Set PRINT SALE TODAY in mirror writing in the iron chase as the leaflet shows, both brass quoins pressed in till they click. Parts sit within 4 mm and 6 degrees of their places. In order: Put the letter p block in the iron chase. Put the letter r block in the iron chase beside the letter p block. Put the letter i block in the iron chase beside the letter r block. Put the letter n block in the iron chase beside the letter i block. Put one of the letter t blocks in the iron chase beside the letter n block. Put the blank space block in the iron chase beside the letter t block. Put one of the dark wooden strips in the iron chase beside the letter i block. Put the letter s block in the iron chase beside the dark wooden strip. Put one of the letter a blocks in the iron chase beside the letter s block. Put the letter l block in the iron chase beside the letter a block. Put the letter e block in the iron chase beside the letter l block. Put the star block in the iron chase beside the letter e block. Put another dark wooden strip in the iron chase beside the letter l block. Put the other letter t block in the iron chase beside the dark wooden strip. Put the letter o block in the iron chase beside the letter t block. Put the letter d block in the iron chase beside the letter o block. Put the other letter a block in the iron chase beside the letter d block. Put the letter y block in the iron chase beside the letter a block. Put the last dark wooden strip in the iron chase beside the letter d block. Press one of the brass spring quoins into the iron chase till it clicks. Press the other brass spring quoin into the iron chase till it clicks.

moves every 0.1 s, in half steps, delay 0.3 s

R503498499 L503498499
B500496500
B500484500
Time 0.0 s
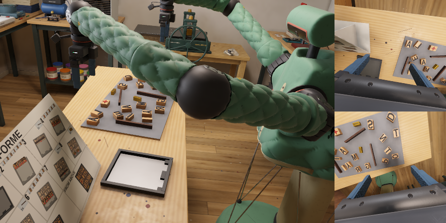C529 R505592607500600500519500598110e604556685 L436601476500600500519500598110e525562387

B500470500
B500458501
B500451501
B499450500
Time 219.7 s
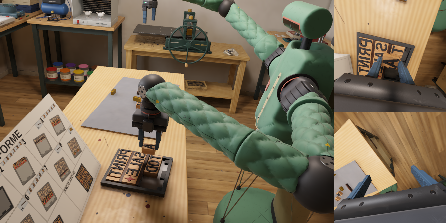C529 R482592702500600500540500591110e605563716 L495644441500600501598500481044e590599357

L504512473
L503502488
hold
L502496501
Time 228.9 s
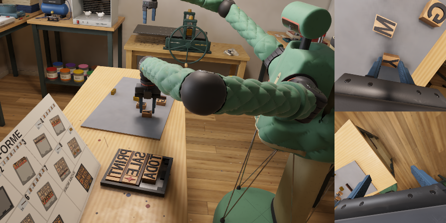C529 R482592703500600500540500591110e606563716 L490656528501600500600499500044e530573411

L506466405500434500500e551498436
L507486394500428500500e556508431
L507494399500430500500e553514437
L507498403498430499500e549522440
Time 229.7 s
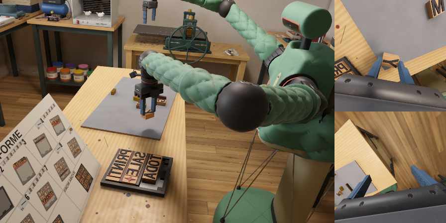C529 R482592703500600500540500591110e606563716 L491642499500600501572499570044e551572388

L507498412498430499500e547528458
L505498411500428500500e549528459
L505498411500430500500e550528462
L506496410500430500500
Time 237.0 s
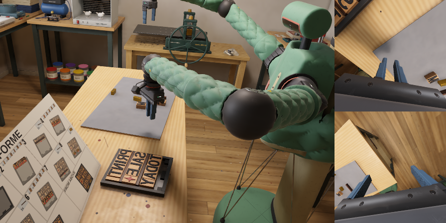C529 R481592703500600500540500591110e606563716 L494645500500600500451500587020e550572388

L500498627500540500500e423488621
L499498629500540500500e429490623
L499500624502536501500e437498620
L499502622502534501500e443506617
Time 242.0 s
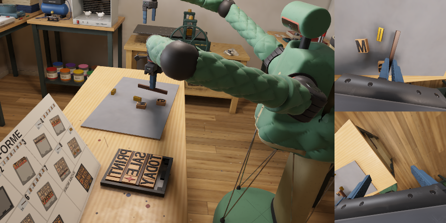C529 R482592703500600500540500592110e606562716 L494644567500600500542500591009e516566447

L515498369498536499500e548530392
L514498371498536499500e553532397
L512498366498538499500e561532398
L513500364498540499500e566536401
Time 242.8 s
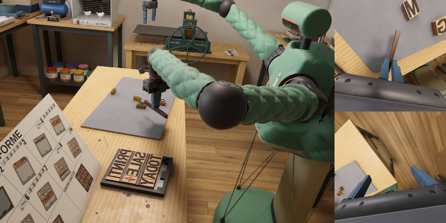C529 R482592703500600500540500591110e606563716 L499643512501600498582500557009e540575398

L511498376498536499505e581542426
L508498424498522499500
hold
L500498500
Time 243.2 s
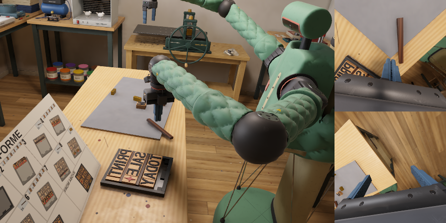C529 R482592703500600500540500591110e606563716 L501643486501600497595500532001e558584377

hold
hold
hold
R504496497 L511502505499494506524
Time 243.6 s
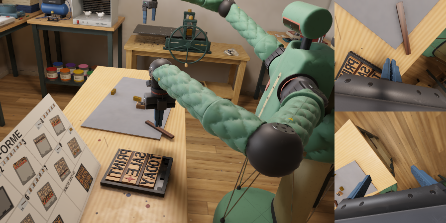C529 R481592702500600500540500592110e605563716 L502643479501600497597500526003e565587372

L518508513497486514500
L527516522491474527500
L535520528487462536500
L541522531482456542500
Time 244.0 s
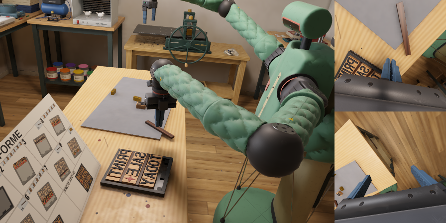C529 R481592702500600500540500592110e605563716 L503644480498600496596503529011e565587372

L541522529479454543500
L539522526477458538500e426468564
L536522522482466529500
L529518518488480516500
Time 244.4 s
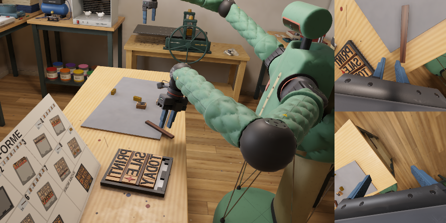C529 R482592702500600500540500591110e605563716 L510649485475595482580531551027e562586374

L524516514495492506500
L514508507
hold
hold
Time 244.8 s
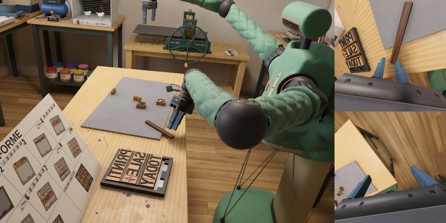C529 R481593703500600500540500592110e605563716 L516653490464587465561550561027e549581386

hold
hold
hold
hold
L503498499
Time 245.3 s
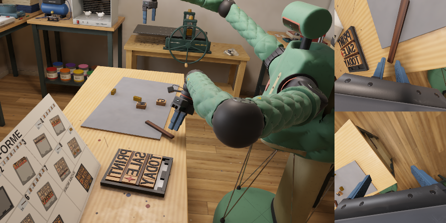C529 R482592703500600500540500591110e605563716 L517654491464587465561550561027e548581387

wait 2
R503496499
hold
L501500498500498500500
L502506496
L500514496500498500500
L497520492500498500500
L494520490
L494518490
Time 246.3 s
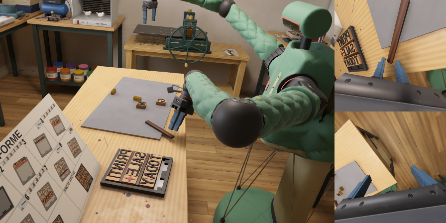C529 R482592703500600500540500591110e605563716 L517655491465587464561550561027e547581388

L497514492
L498508495
L499504497
hold
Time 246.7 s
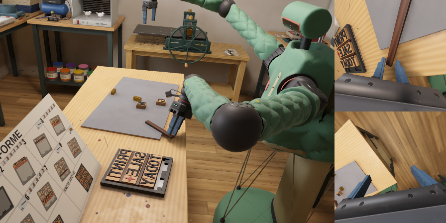C529 R482592703500600500540500591110e605563716 L516659489465587464561550562027e547584387

L501500498
L501498498500500500488
hold
hold
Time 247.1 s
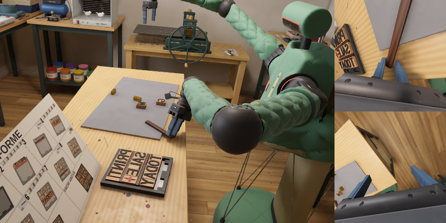C529 R482592703500600500540500591110e606563716 L515661489465587464561550562027e547585386

hold
hold
L501498498500500500495
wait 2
L503498499504500497500
L503496499509500495500e509502491
L501494498514500489500
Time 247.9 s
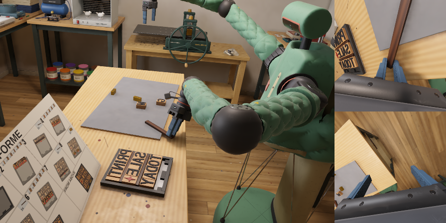C529 R482592703500600500540500591110e605563716 L515661489465587464561550562019e548585386

L502492496520500483500
L502492496525500476500
L502494496529500472500
L499494497533500469500
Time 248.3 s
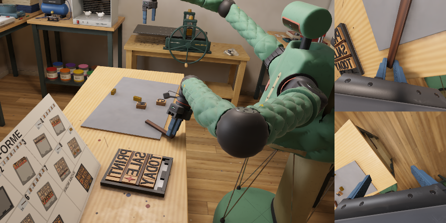C529 R482592703500600500540500591110e605563716 L515660489471591470563542565019e550585384

L499494497536500467500
L499494497538500463500e535526470
L499494497539500461500
L499494497542500460500
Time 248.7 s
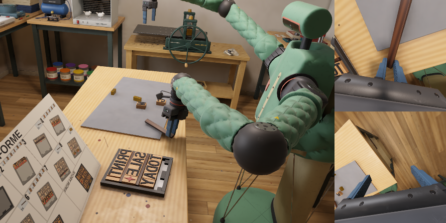C529 R482592703500600500540500591110e605563716 L515659488490599491569513571019e559590376

L499498497541500462500
L499496497538500463500
L499498497535500464500
L499498497535498466500e501514498
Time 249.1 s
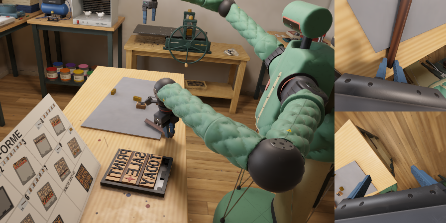C529 R482592703500600500540500591110e605563716 L515659488519596519567473569019e567596369

L501500498533498469500
L501498498527500476500
L501500498521500479500
L501500498514500485500
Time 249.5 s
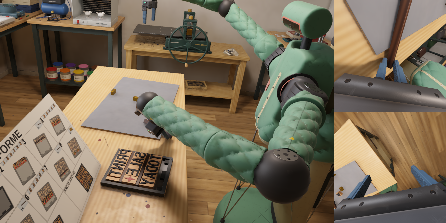C529 R481592702500600500540500592110e605563716 L514659487542580543556440558019e571600366

L502500501510500489500
hold
hold
hold
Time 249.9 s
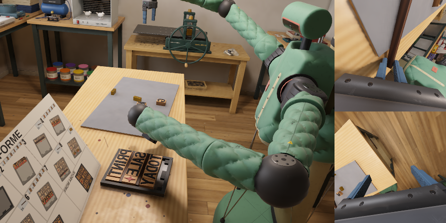C529 R481592702500600500540500591110e605563716 L514660487552567553546426548019e571603366

hold
hold
hold
L504498502
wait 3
L502498501500500500510
L502498501500500500507
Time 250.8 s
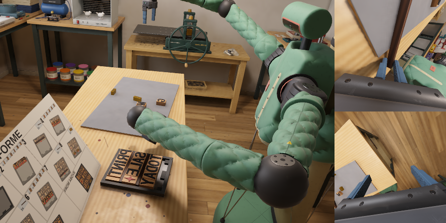C529 R482592702500600500540500591110e605563716 L514660487553566554546425547019e571604366

hold
hold
L503496499
L499494497
L496490494
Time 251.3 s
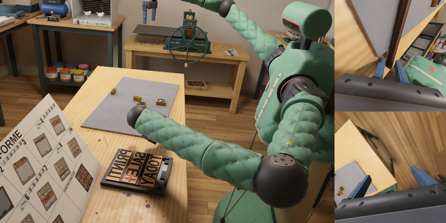C529 R482592702500600500540500591110e605563716 L514660487553566554546425547026e571604366

L492486489
L489480486496500503500
L486476484490500511500
L483474489482502518500
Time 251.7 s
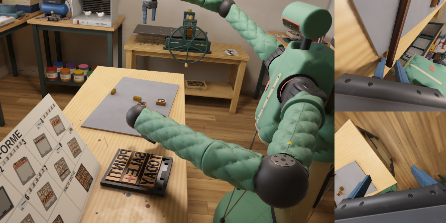C529 R481592702500600500540500591110e605563716 L513659486553566554546425547026e571604366

L480476499475502524500
L480478513472500526500
L482484523473500529500e463466526
L486492529473500529500
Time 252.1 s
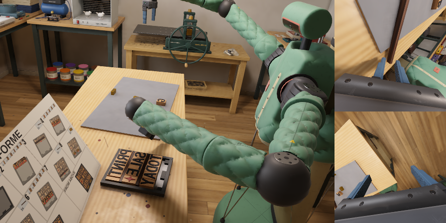C529 R482592702500600500540500591110e605563716 L510654484547575547552433553026e571602366

L487496531471500528500
L489498532471500528500
L489496532471502528500
L490498531473502527494
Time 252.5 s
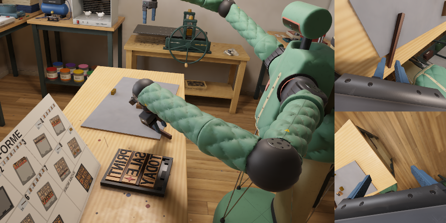C529 R482592702500600500540500591110e605563716 L506652488530590531563457565026e566596370

L492498530473500527500
L494496522478500523500e458468540
L496496513483500516500
L497498505490500511500
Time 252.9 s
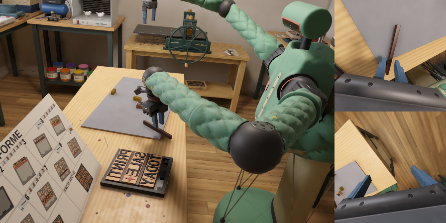C529 R481592702500600500540500591110e605563716 L503652495511599511570484570020e558590377

hold
hold
hold
hold
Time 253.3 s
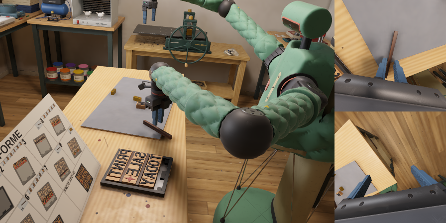C529 R482592703500600500540500591110e606563716 L502652498500600500570500571020e552585382

hold
L504498497
hold
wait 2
L500504500
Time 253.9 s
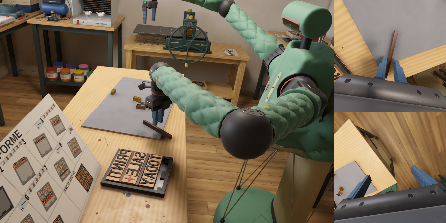C529 R482592703500600500540500591110e606563716 L502652498500600500570499571020e552585382

L500512500
L501518498497500501500
L503518499
L503516499
L503512499
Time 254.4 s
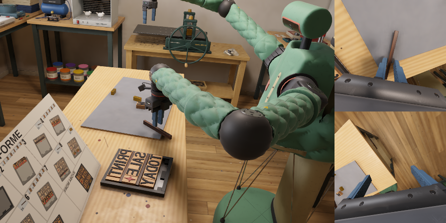C529 R482592703500600500540500591110e606563716 L502654498500600500570500571020e552585382

hold
L503500499
L501498498502500501487
hold
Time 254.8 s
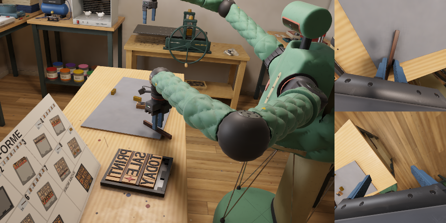C529 R482592703500600500540500591110e606563716 L502658498500600499570500571020e551586383

hold
L502498501
hold
hold
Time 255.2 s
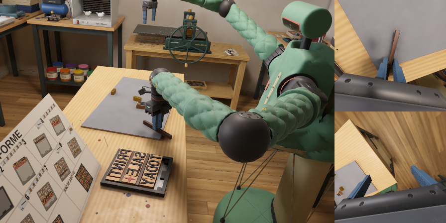C529 R482592703500600500540500591110e606563716 L502658498500600500570500571009e551587382

L501498498500498500497
hold
L503498499500500500500
L503498499
hold
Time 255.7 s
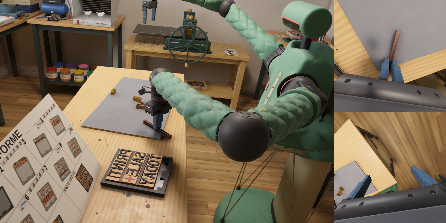C529 R482592703500600500540500591110e606563716 L502658498500600500570500571009e551587382

L501496498
L501482498
L502464496500502500500
L503442479500512500500e512484495
L506430456500524500500e530488479
L508442419498536499500e556504454
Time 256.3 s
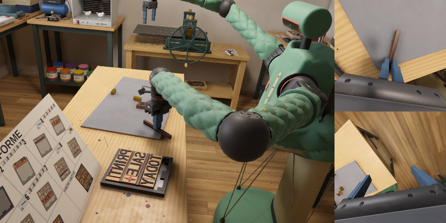C529 R481592703500600500540500591110e606563716 L502657498500600500570500571009e551586382

L511466387498546499500e573528442
L510486369496552498500e586540433
L509496367496554498500e584544443
L509500367496554498500e586548446
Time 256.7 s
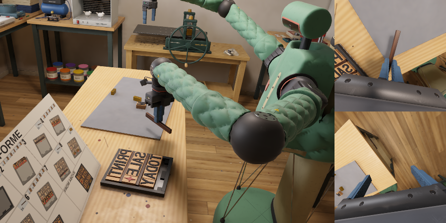C529 R482592703500600500540500592110e606563716 L502645489500600499580500559009e560585376

L509504371496554498500e586546451
L510512376496552500500
L508520384496548500500
L507526403497538501500
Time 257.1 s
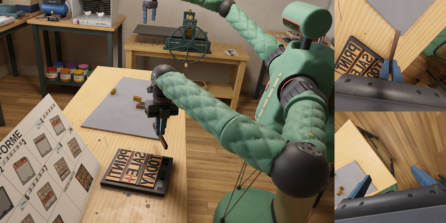C529 R482592702500600500540500591110e605563716 L504643462501600498597500525009e580595362

L506528425497528501500
L504522451497518501500
L504514469498512499500
L503504488
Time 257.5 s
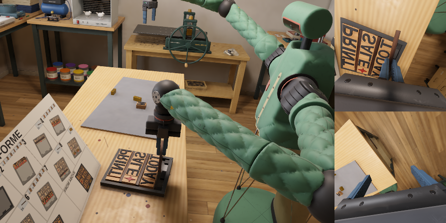C529 R482592702500600500540500591110e605563716 L505648438500600496600500491009e598605354

hold
L502496501
L502496501499500502500
hold
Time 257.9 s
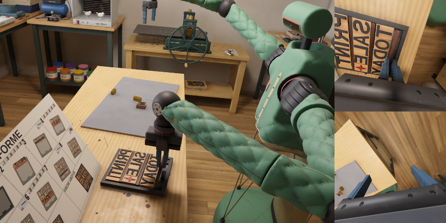C529 R481592702500600500540500591110e605563716 L506652430500600496598500481009e603608352

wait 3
L503496504
L503494504
hold
hold
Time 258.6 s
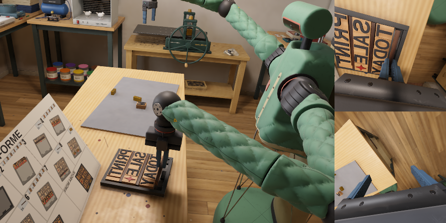C529 R481592702500600500540500591110e605563716 L506652430499600495598500481009e604608352

hold
L502500501
L502504501
L504508502
L504508502
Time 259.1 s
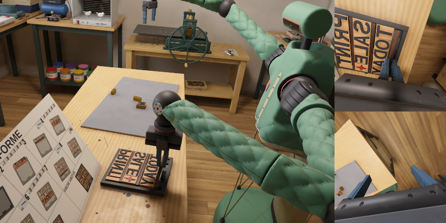C529 R481592702500600500540500591110e605563716 L506651430499600495598500481009e603608352

L502508501
L502508501
L502506501
L504504502
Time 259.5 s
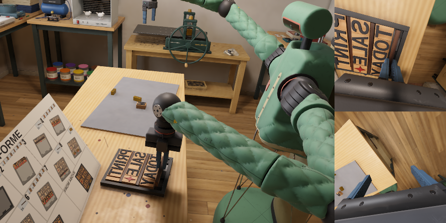C529 R481592702500600500540500591110e605563716 L506653430499600495598500481009e604608352

L503502504
L504500506
L504498506
L503498504503500499500
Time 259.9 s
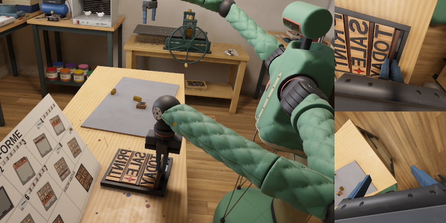C529 R481592702500600500540500591110e605563716 L506655430499600495598500481009e604609352

L501500503505500498500
L502500501507500499500
L502500501507500499500
L497498501
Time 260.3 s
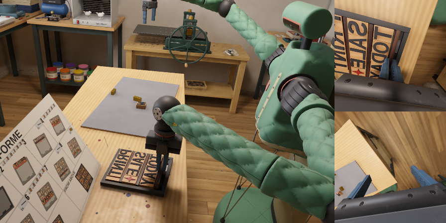C529 R481592702500600500540500591110e605563716 L506656431499600496598500481009e604608352

L495496502
L495496502
L496498500
hold
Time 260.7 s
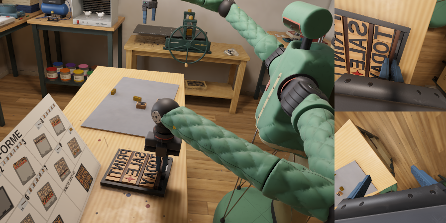C529 R482592702500600500540500591110e605563716 L506657431500600500598500481009e604609352

L502496501
hold
hold
L502496501500500500504
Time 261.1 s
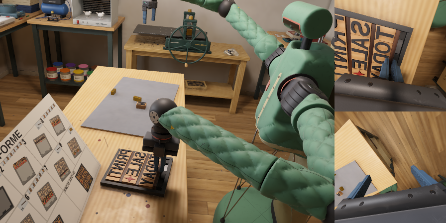C529 R481592702500600500540500591110e605563716 L504657431500600500598500481009e603609352

hold
hold
hold
hold
hold
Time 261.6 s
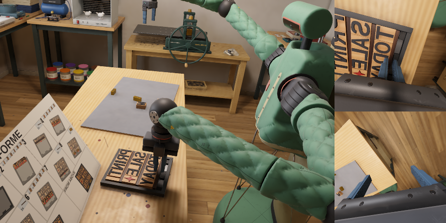C529 R481592702500600500540500591110e605563716 L504657431500600500598500481013e603609352

L502482501
L501464507
L497446530
L490440557500504500537
L482454591500506500500e413448533
L478476614500506500500
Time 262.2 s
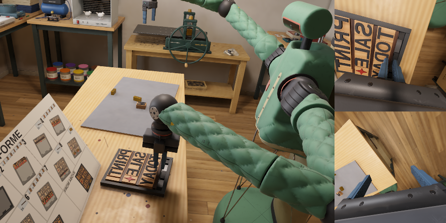C529 R482592702500600500540500591110e605563716 L504652432500600500598500481013e603608352

L477488625500506500500
L477494629500508500500
L477496625500508500500e387448567
L475496628502508501500e388446574
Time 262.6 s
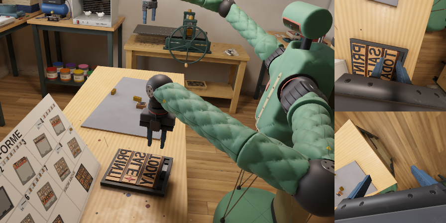C529 R481592702500600500540500591110e605563716 L500645451500600500597500478044e589600358

L476496626502506501500
L477498625502506501500
L475498628500508500500e394464595
L474498625500508500500e400464600
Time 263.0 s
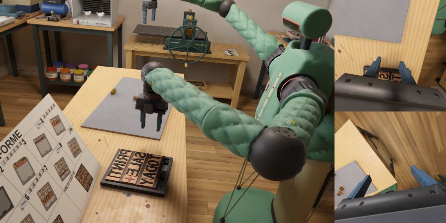C529 R481592702500600500540500592110e605563716 L494645478500600500596500472050e567589370

L475496628501508503500e404470605
L475496624501508503500e411480606
L477496625502508501500e414484612
L476498626502508501500e420484619
